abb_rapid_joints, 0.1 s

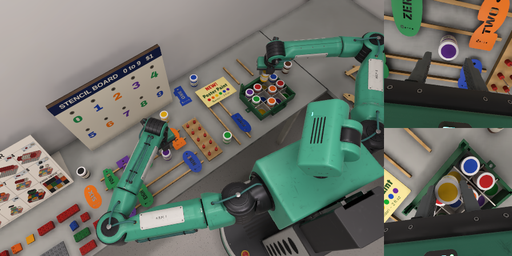R joints 94 44 -93 111 -102 91 -85, 585 -208 142, 23 -12 -97, -47 -88 0, 40. L joints 80 78 -80 124 87 -91 55, 450 389 109, 1 1 -100, 17 -98 0, 55. Torso joints 569. Base. Camera -45 404 1221, 43 -14 -89, -42 -90 -7
T_ROB_R: MoveAbsJ [94.0,44.1,-92.6,111.1,-102.4,90.5,-84.8], vmax, fine, tool0;
T_ROB_R: g_MoveTo 40.5;
T_ROB_L: MoveAbsJ [79.6,78.1,-80.2,123.8,87.2,-90.5,55.4], vmax, fine, tool0;
T_ROB_L: g_MoveTo 55.4;
Set_torso [568.9];
Set_base [0.0,0.0,0.0];

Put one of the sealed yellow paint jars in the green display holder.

T_ROB_R: MoveAbsJ [93.9,45.5,-92.6,112.5,-102.4,91.1,-83.0], vmax, fine, tool0;
T_ROB_R: g_MoveTo 34.5;
T_ROB_L: MoveAbsJ [79.6,78.0,-80.2,123.7,87.1,-90.5,55.4], vmax, fine, tool0;
Set_base [0.0,-0.1,0.0];
